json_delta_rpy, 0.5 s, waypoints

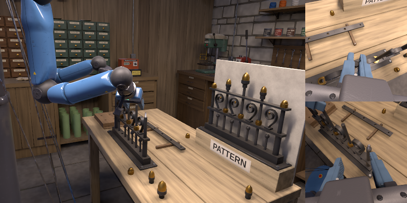R 413 -297 301, 48 60 -64, 78 -63 0, 54. L 479 -75 290, 61 -35 -71, -50 -87 0, 11. Base. Camera 28 -1182 573, 45 85 -25, 89 -46 3

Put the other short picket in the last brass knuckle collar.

{"right": {"position": {"x": 0.2, "y": -0.3, "z": -1.0}, "rotation": {"roll": 0.0, "pitch": -0.2, "yaw": -0.5}}, "left": {"position": {"x": 0.2, "y": -0.1, "z": -0.3}, "rotation": {"roll": 0.0, "pitch": 0.1, "yaw": 0.0}, "grip": 0.43}, "base": {"forward": -0.6, "left": 0.4, "turn_left": 0.0}}
